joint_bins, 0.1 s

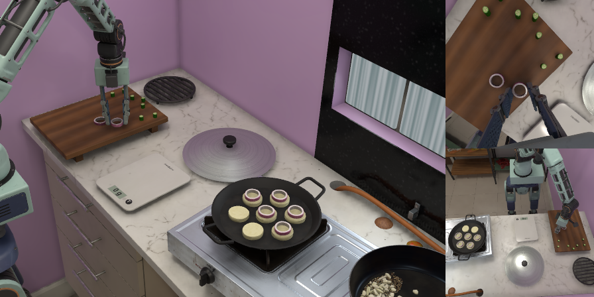R joints -13 44 18 97 -19 42 -18, 496 234 86, 0 0 -100, 85 -52 0, 39. Torso joints 444. Base. Camera -231 -1235 1101, 50 65 -57, 80 -60 2

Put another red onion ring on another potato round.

129 125 129 128 129 131 127 71 128 128 128 128
